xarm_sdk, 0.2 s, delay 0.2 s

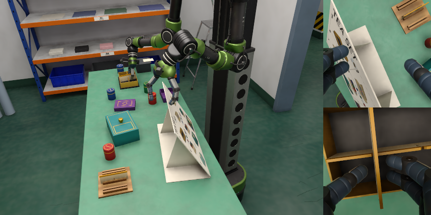R 299 -531 56, 14 -14 -98, -29 -95 10, 23, tips 0 -21 145, 12 20 146, -12 19 147. L 468 274 335, 29 25 -93, 64 -77 -1, 72, tips 0 45 145, 12 -44 147, -12 -44 147. Base. Camera 862 1064 867, -37 -75 -54, -88 47 -5
right.set_servo_cartesian([298.5, -530.9, 56.0, 174.3, -9.8, -15.9])
right.set_gripper_position(157)
right.move_thumb(0.0, -20.9, 145.4)
right.move_index(11.5, 19.7, 146.3)
right.move_middle(-11.5, 19.3, 146.8)
left.set_servo_cartesian([468.0, 274.1, 335.2, -179.5, -22.3, 39.3])
left.set_gripper_position(483)
left.move_thumb(0.0, 44.6, 145.5)
left.move_index(11.5, -44.1, 146.7)
left.move_middle(-11.5, -44.1, 146.7)
base.move(0.0, 0.0, 0.0)

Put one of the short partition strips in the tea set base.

right.set_servo_cartesian([298.9, -529.9, 72.4, 173.1, -4.5, -16.5])
right.set_gripper_position(159)
right.move_thumb(0.0, -21.0, 144.7)
right.move_index(11.5, 19.8, 146.2)
right.move_middle(-11.5, 19.7, 146.9)
left.set_servo_cartesian([468.1, 274.2, 335.2, -179.5, -22.3, 39.3])
left.set_gripper_position(484)
left.move_thumb(0.0, 45.5, 145.6)
left.move_index(11.5, -44.2, 147.0)
left.move_middle(-11.5, -44.2, 147.0)
base.move(-0.1, -0.2, 0.0)
